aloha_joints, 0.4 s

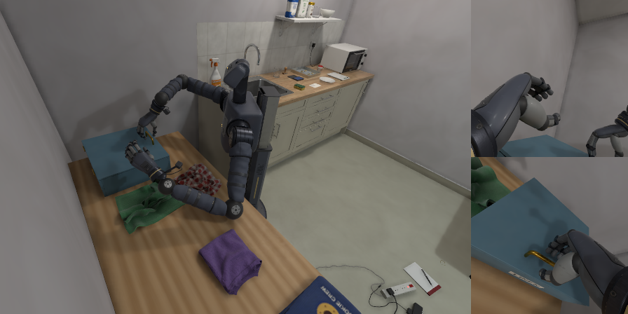R joints 98 33 -90 107 70 -67 51, 542 -31 958, 0 0 -100, 88 48 0, 36, tips 15 22 125, 21 72 125, 4 73 126, -12 73 122, -28 76 109. L joints 9 46 0 110 161 -27 -53, 530 241 1081, 35 -93 4, -57 -25 -78, 42, tips 15 -18 124, 21 -75 125, 4 -75 125, -12 -76 122, -28 -78 109. Torso joints 600. Base. Camera 291 1092 1690, -18 -76 -62, -98 16 9
[0.162, 0.794, 0.005, 1.915, 2.818, -0.464, -0.922, 0.43, 0.015, -0.018, 0.124, 0.021, -0.075, 0.125, 0.004, -0.075, 0.125, -0.012, -0.076, 0.122, -0.028, -0.078, 0.109, 1.715, 0.574, -1.579, 1.868, 1.223, -1.166, 0.887, 0.38, 0.015, 0.022, 0.125, 0.021, 0.072, 0.125, 0.004, 0.073, 0.126, -0.012, 0.073, 0.122, -0.028, 0.076, 0.109, 0.600, 0.000, 0.000, 0.000]

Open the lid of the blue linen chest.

[0.167, 0.734, 0.047, 1.908, 2.666, -0.493, -0.797, 0.43, 0.015, -0.018, 0.124, 0.021, -0.075, 0.125, 0.004, -0.075, 0.125, -0.012, -0.076, 0.122, -0.028, -0.078, 0.109, 1.714, 0.570, -1.581, 1.861, 1.224, -1.165, 0.885, 0.38, 0.015, 0.021, 0.125, 0.021, 0.072, 0.126, 0.004, 0.072, 0.125, -0.012, 0.073, 0.122, -0.028, 0.075, 0.109, 0.600, 0.000, 0.000, 0.001]
